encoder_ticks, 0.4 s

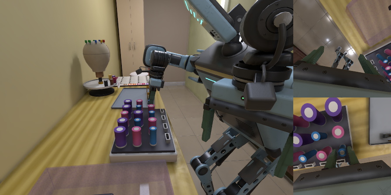R joints 138 44 -91 129 -87 91 -82, 426 -164 117, 19 -4 -98, -21 -98 0, 33. L joints 18 125 32 119 126 -85 70, 404 331 219, 0 0 -100, 47 -88 0, 110. Torso joints 314. Base. Camera 619 498 414, -23 -90 -38, -97 26 -2
3619,2545,1008,3518,1056,3087,1110,33,2258,3470,2410,3398,3477,1084,2841,110,314,0,0,2048

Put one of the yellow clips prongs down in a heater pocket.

3687,2617,1061,3508,1162,3151,1047,22,2257,3473,2411,3398,3479,1084,2843,110,313,0,0,2048
